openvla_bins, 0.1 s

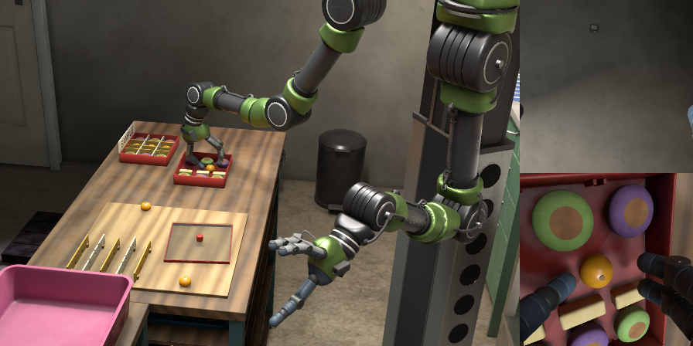R -161 -34 2259, 38 85 38, 92 -30 -25, 48, tips 0 -33 145, 12 32 146, -12 32 147. L 32 187 1168, -74 28 -61, -4 89 45, 126, tips 0 75 145, 12 -74 147, -12 -74 147. Base. Camera 1023, 3 -89 -45

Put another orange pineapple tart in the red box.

132 127 127 127 135 114 96 128 128 128 128 128 128 128 128 128 128 128 128 128 128 128 255 128 128 128 128 128 128 128 128 128 128 128 128
